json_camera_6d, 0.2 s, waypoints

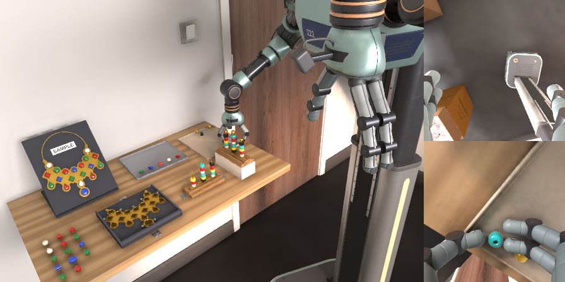R 93 6 1462, 8 87 49, -98 -2 19, 19, tips 0 -19 129, 12 18 131, -12 18 131. L 181 -11 486, 8 87 49, -29 -45 84, 126, tips 0 75 145, 12 -74 147, -12 -74 147. Base. Camera 739, -8 -87 -49
{"right": {"position": [0.093, 0.006, 1.462], "rotation": [-0.171, 0.499, -0.850, -0.982, -0.016, 0.188], "gripper": 0.019, "thumb": [0.000, -0.019, 0.129], "index": [0.012, 0.018, 0.131], "middle": [-0.012, 0.018, 0.131]}, "left": {"position": [0.181, -0.011, 0.486], "rotation": [-0.953, 0.210, -0.218, -0.293, -0.454, 0.842], "gripper": 0.126, "thumb": [0.000, 0.075, 0.145], "index": [0.012, -0.074, 0.147], "middle": [-0.012, -0.074, 0.147]}, "base": [0.000, 0.000, 0.000]}

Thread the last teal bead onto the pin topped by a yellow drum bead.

{"right": {"position": [0.093, 0.006, 1.462], "rotation": [-0.171, 0.499, -0.850, -0.982, -0.016, 0.188], "gripper": 0.009, "thumb": [0.000, -0.014, 0.129], "index": [0.012, 0.013, 0.131], "middle": [-0.012, 0.013, 0.131]}, "left": {"position": [0.181, -0.011, 0.486], "rotation": [-0.953, 0.209, -0.219, -0.293, -0.453, 0.842], "gripper": 0.126, "thumb": [0.000, 0.075, 0.145], "index": [0.012, -0.074, 0.147], "middle": [-0.012, -0.074, 0.147]}, "base": [0.000, 0.000, 0.000]}
